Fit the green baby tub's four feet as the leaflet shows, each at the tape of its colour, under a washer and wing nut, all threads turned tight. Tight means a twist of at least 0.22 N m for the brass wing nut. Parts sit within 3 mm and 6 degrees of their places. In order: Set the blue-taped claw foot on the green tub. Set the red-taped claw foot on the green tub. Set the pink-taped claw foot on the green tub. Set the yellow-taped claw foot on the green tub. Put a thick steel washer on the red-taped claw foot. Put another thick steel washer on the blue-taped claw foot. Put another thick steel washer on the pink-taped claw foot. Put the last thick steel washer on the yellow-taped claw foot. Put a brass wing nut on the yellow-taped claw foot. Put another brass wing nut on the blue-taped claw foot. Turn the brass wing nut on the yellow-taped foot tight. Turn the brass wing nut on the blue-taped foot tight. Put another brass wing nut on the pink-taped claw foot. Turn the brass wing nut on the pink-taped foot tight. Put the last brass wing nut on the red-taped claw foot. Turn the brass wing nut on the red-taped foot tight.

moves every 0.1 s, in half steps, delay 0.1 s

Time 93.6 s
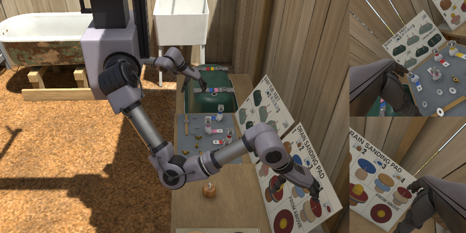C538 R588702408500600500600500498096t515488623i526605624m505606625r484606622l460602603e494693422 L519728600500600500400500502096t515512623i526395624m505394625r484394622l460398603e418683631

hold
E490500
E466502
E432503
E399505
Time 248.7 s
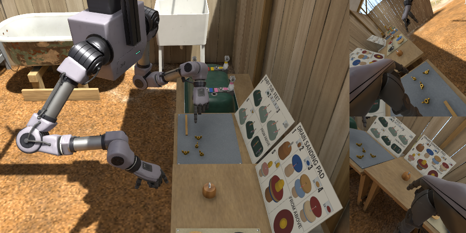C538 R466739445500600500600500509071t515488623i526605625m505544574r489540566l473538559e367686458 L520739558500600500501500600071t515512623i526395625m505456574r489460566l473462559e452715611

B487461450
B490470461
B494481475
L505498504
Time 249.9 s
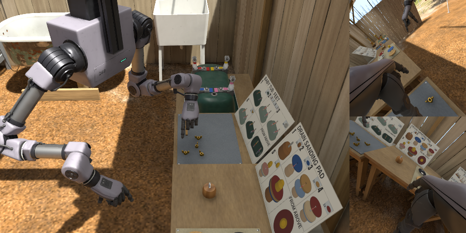C538 R438739430500600500600500495071t515488623i526605625m505544574r489540566l473538559e337686457 L507739534500600500515500599071t515512623i526395625m505456574r489460566l473462559e447715593

L503538498t500489501i499509501
L504564499t500486501i499511501
L506582498t500488500i499511500
L506590498t500489500i499511500
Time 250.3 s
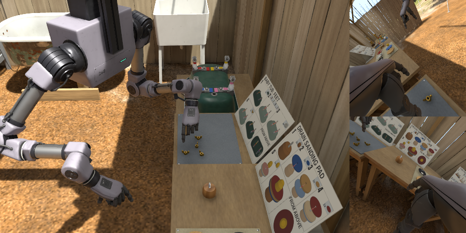C538 R438739429500600500600500495071t515488623i526605625m505544574r489540566l473538559e337686457 L508749533499600500515500599054t515500624i525406626m505456574r489460566l473462559e446715593

L506582498t500489500i499511500
L503566498t500488500i499510500
L503542498t500488500i499511500
L502520499t500490500i499511500
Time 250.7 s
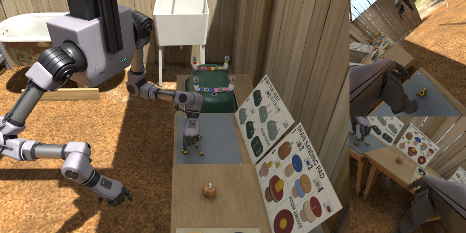C538 R438739430500600500600500495071t515488623i526605625m505544574r489540566l473538559e337686457 L509764533499600500515500599033t515486624i524419626m505456574r489460566l473462559e445715594

Lt500492500i499507500
Lt500499500i500505500
L500500500t500499500i500504500
Li500504499
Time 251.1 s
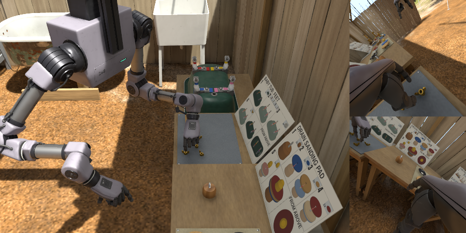C538 R438739430500600500600500495071t515488623i526605625m505544574r489540566l473538559e337686457 L509766533500600500515500599021t515478624i523429626m505456574r489460566l473462559e445715593

Lt501488498i499513497m500500498r500500498l500500498
L501500502t500498500i500501500m500501500r500500501l500500501
Lt500495499i500504499r500501500l500500499
Lt500504501i501493501m500500501r500500501l500500501
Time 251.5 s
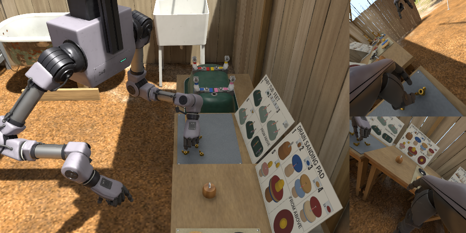C538 R438739429500600500600500495071t515488623i526605625m505544574r489540566l473538559e337686457 L509766533500600500515500599011t515473624i522436625m505457574r489460565l473463559e445715593

Lt500503501
hold
hold
hold
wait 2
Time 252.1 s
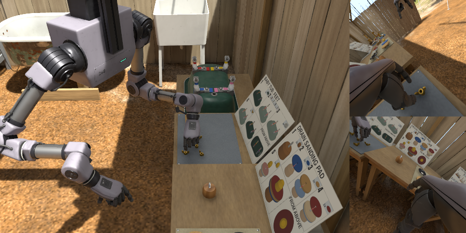C538 R438739429500600500600500495071t515488623i526605625m505544574r489540566l473538559e337686457 L509766533500600500515500599018t515476625i522431625m505456574r489460566l473462559e445715594

L496514501
L488528501
L485540503
L488544501
L494540502
